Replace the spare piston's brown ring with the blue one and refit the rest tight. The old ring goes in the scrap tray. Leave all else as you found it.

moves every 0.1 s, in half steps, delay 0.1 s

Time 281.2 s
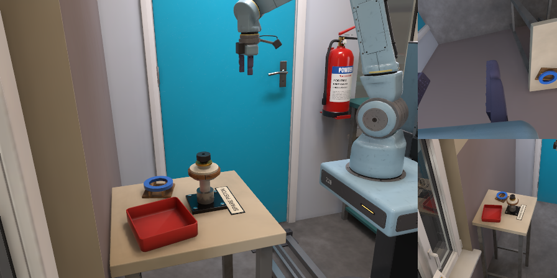C519 R531542538501600500525500403072e601469504

hold
R493502486500508500500
R483508468500518500500
R470512445500534500500
R463516425500554500500
R459518417500566500500
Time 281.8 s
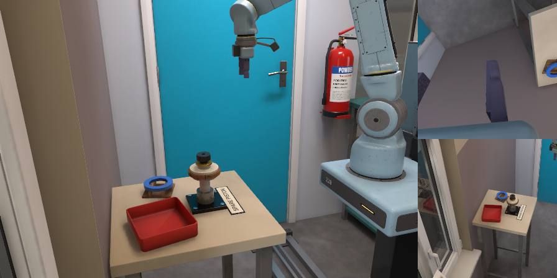C519 R527544529501600500505500400072e600469503

R461518424499568502500
R463518428497570500500
R465516430498572499500
R465516432500574500500
R465516432500576500500
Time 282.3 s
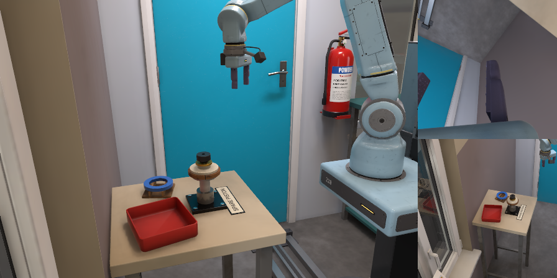C519 R516549509501600500442500418072e593471500

R467516434499576502500
R467516436499578502500
R468516438498578499500
R467516436498578499500
R465518432500580500500e462514479
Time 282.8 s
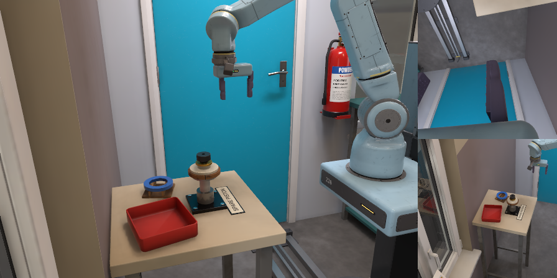C519 R507553491501600500403500478072e584473495

R465518432500580500500e462516477
R465520430500582500500e460518470
R464520427499582502500
R461522424499582502500
R460526420500582500500
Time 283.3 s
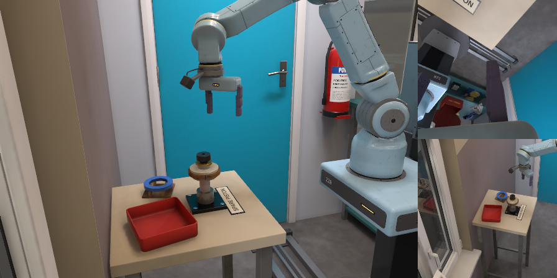C519 R497558472500600500415500552072e573478487

R458528419500576500500
R461530421499566502500
R468530435499552502500
R477528453499536502500
R484522472500522500500
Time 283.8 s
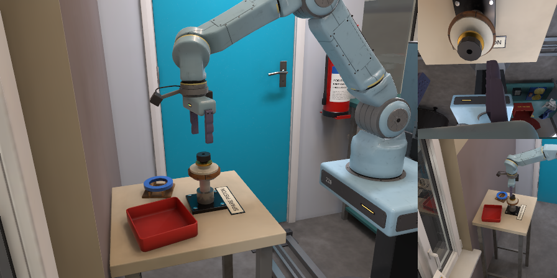C519 R487566452500600500460500592072e561487473

R493512489500510500500
hold
hold
hold
hold
R509510508500500500471
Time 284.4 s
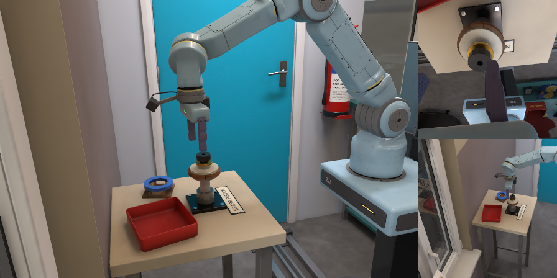C519 R486569450500600500467500594072e559490470

R518520512
R523530513
R520536511
R511538506
R503532503e489508507
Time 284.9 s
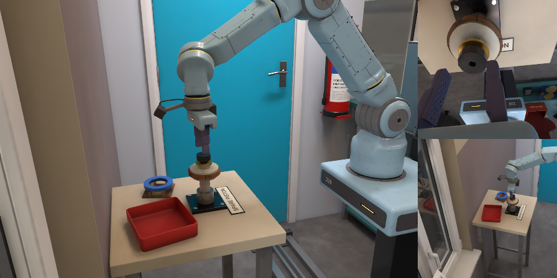C519 R490575452500600500467500594043e560488471

R500526500
R499520502499500502496
R501510496
hold
hold
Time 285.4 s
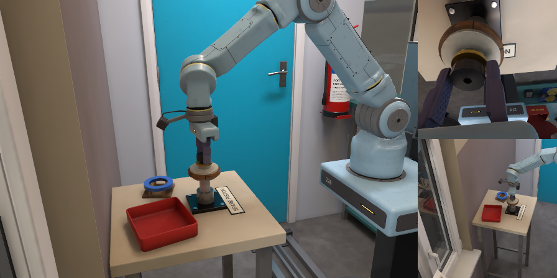C519 R490581452500600500467500594039e558490472

R501500498500500500487
hold
hold
R500500500
hold
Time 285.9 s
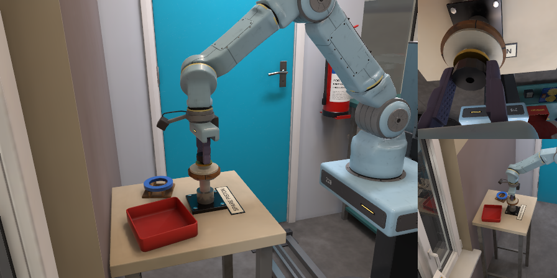C519 R490581452499600500467500594035e558490471

R500500500
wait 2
R494500495501452498500
R489500491501404498500
R489502488500388500500
R491502485500388500500
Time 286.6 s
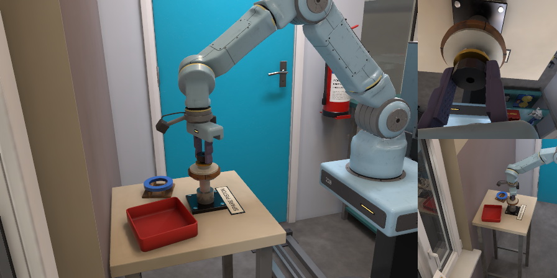C519 R489581451500600500436500577035e557491473

R494502485502386501500e482512524
R498502483502386501500e484510526
R501502483502388501500e487508523
R506502484502388501500
R510502485499386502500
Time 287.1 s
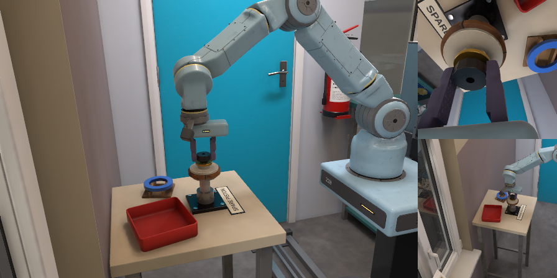C519 R487581447500600500402500481035e552494480

R511502486499386502500
R515502489499386502500
R516502493499386502500e494504529
R518502497499388502500e496504533
R518502500499388502500e496504533
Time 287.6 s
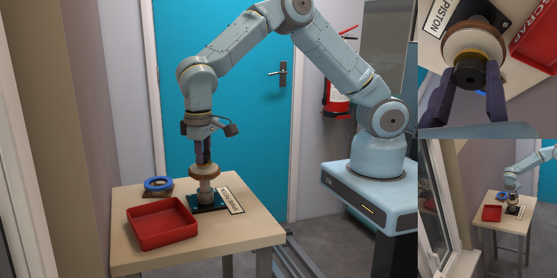C519 R490581444501600500470500405035e550495485

R519502502499388502500e496502533
R518502507499390502500e496502533
R515502510500392500500e496506533
R513502513500392500500e495508535
R510502513500392500500
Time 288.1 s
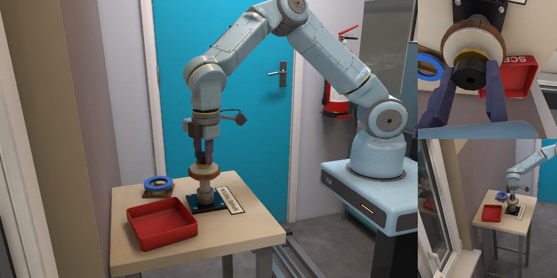C519 R495581444500600500567500426035e549496494

R507502516500396500500
R504502517500396500500e489516538
R500502516500398500500e487522541
R497502516500400500500e488520534
R496502515500402500500e490516528
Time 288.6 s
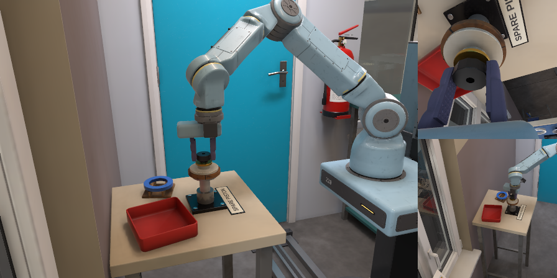C519 R496581448500600500599500516035e547500503

R493502512499402502500e491516524
R491502511499404502510e491518521
R494502508499434502508e493512515
R499502504e498504509
R500500503500496500500
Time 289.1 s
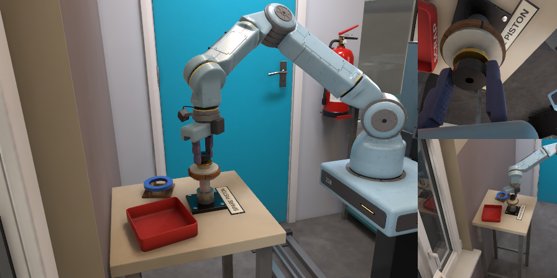C519 R494581451500600500554500584043e544504509

hold
hold
hold
hold
R507500495500542500500e520468467
R510500490500586500500e539444434
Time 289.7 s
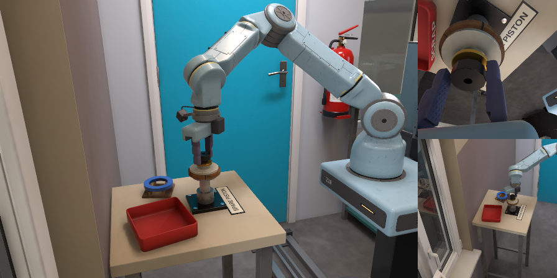C519 R494581452500600500556500583043e544504509

R510496485500602500500e535454438
R507498485500604500500e520474457
R504498485500604500500e512484466
R502498481500602500500
R497500482500602500500
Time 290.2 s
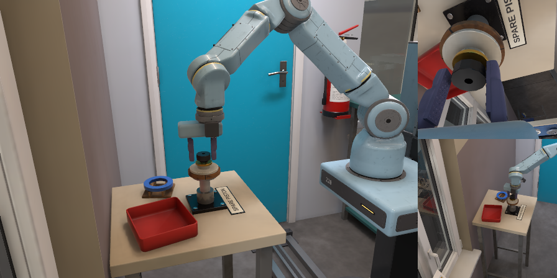C519 R497581448500600500600500501043e551494496

R494502482500604500500
R493500484500606500500
R489498485500608500500
R485500490498610499500e500502469
R482500493498612499500e497504472
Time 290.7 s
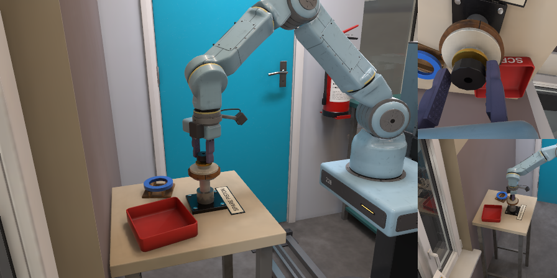C519 R494581444500600500554500416043e553492485

R481500498501612498500e499504470
R481500498501614498500
R482502503500616500500
R482500509500618500500
R484500513500618500500
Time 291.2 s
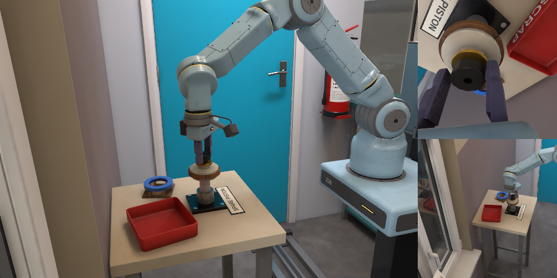C519 R489581444500600500451500413043e554493477

R487500515500618500500
R490500518500618500500e506498484
R495500519500618500500
R499500520498618499500
R506500518499618502500
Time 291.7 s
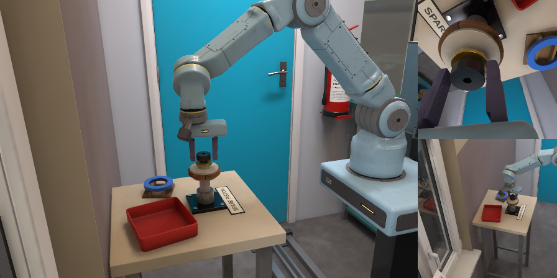C519 R487581448500600500400500508043e555493470

R510500519499616502500
R513500516500614500500
R513498513500614500484
R511498506500582500500
R507500501500536500500
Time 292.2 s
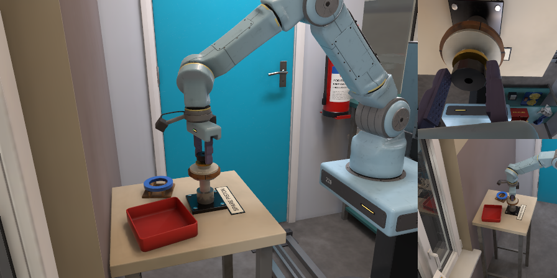C519 R490581452500600500459500591041e560491463

hold
R500500500
hold
hold
R500500500500500500490
hold
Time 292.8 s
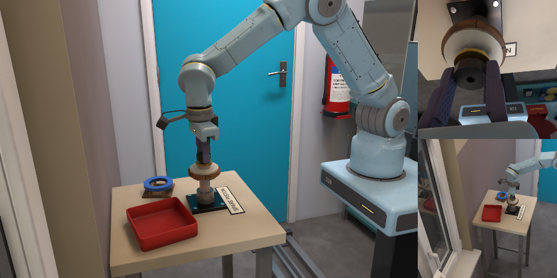C519 R490581452500600500466500594035e561491461

hold
R493502496500452500500e491502521
R488502493500404500500
R489502488500386500500
R490502487500382500500
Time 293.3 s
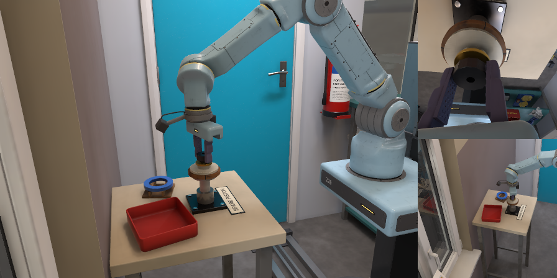C519 R489580451500600500436500577034e559491465

R493502484500380500500
R497502482500380500500
R501502483502380501500
R506502484502380501500e489502530
R509502486500380500500
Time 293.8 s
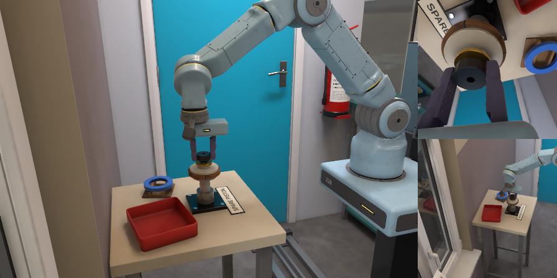C519 R488580447500600500403500477034e555492471

R510502488500382500500
R513502490499384502500
R515502494499386502500
R515502497499386502500
R516502500499386502500
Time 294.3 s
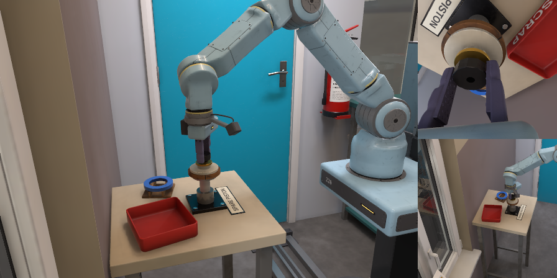C519 R491580444500600500477500403034e554492478

R515502504499388502500
R514502509499388502500e495502540
R512502510499388502500e494504542
R508502512499390502500e494504539
R507502514499392502500e494506536
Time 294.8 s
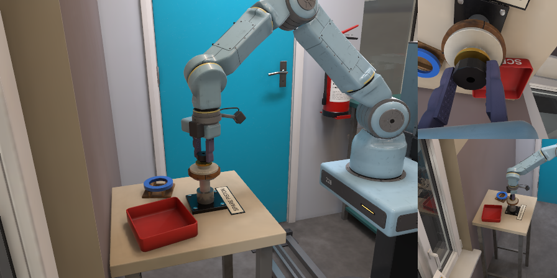C519 R495580445500600500574500433034e553493487

R503502515500394500500e492508535
R500502516500396500500e490510534
R497502516499398502500e490512534
R494502513499398502500e489514532
R493502512499400502500e484520536
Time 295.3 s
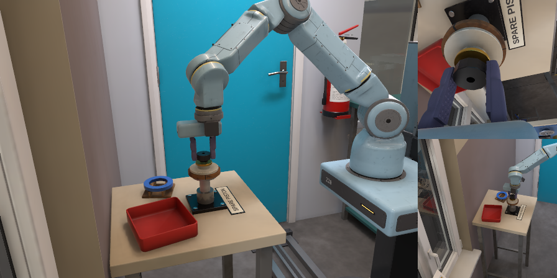C519 R496580449500600500597500526034e551495497

R491502511499400502500e481524536
R492502509499420502510e487518525
R496502505499460502508e494508513
R500502503
hold
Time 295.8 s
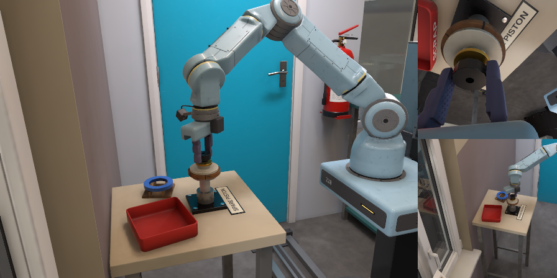C519 R494580452500600500553500585042e547499504

R500500500500500500500
hold
R500500500
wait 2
R507500495500544500500e519474464
R512500492500586500500e531460443
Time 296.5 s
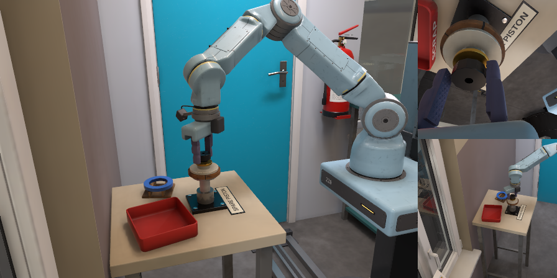C519 R494581452500600500556500583043e547499504

R513496485500602500500
R506500487500604500500
R503500484500604500500
R502500481500604500500
R500500482500606500500
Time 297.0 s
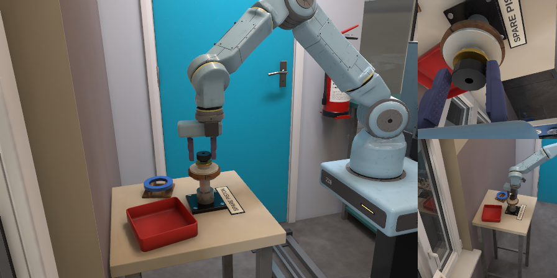C519 R496580448500600500600500500043e553492492

R494500482500606500500
R491498482500608500500
R487500487500610500500
R485500490498612499500e499506470
R482500493498612499500e496508473
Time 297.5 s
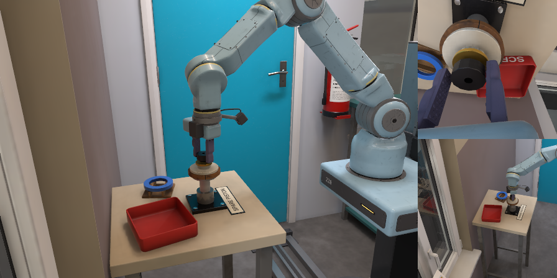C519 R494580444500600500552500415043e555490481

R480500496501612498500e497506469
R480500499501614498500
R482502503500616500500
R484500510499618502500
R484500513500618500500
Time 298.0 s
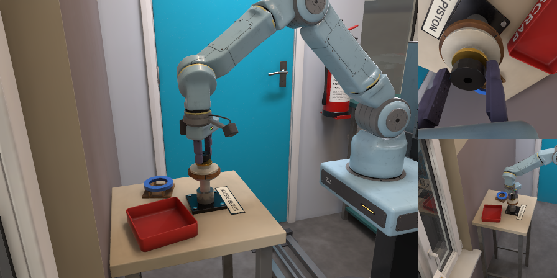C519 R489580444500600500448500414043e555492473

R487500515498616499500
R492502516498618499500
R496500520500618500500
R499500520500618500500e511498480
R505500519500618500500e512496482
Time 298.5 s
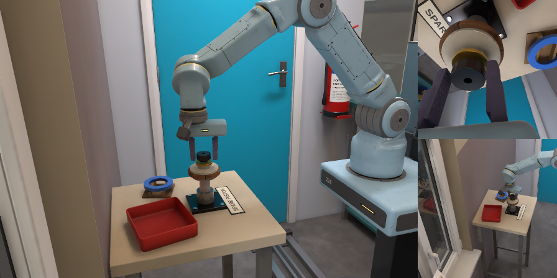C519 R487580448500600500400500509043e557493465

R509500520500618500500
R514498514499616502500
R517500511499616502484
R512498505500578500500
R504500498500530500500
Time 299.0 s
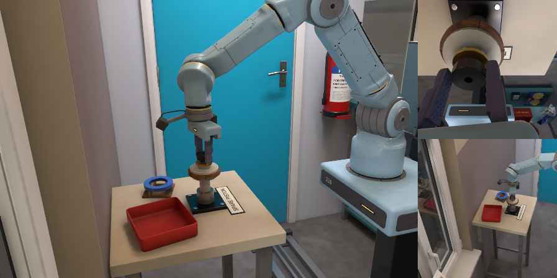C519 R490580452500600500461500592037e562491458

hold
hold
R493500496500448500500
R486500491500398500500
R487500487500380500500
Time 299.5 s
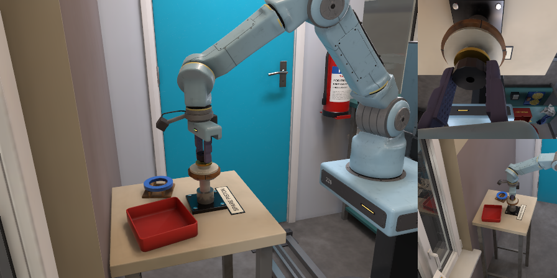C519 R489580451500600500444500583035e562491458

R490500484500382500500
R494500482502382501500
R497500482502382501500
R501500483502382501500e487502531
R506500484502382501500
